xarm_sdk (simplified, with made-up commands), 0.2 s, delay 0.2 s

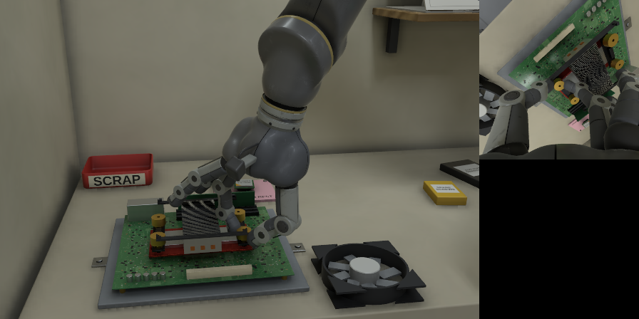R 540 156 60, 29 0 -96, 96 -2 29, 15, tips 0 -20 174, 30 108 169, 0 18 177, -30 108 170. Base. Camera 202 707 398, 50 -80 -34, -85 -53 0
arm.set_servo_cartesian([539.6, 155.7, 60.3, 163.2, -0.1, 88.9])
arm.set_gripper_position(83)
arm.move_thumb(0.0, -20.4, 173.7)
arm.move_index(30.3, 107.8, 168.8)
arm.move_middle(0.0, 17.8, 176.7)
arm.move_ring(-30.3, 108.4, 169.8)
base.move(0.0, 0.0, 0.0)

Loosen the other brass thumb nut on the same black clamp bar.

arm.set_servo_cartesian([539.9, 155.5, 62.1, 162.8, -0.1, 94.6])
arm.set_gripper_position(0)
arm.move_thumb(0.0, 8.3, 159.1)
arm.move_index(30.3, 97.2, 175.0)
arm.move_middle(0.0, -29.3, 146.7)
arm.move_ring(-30.3, 101.2, 174.0)
base.move(-0.2, 0.0, 0.0)
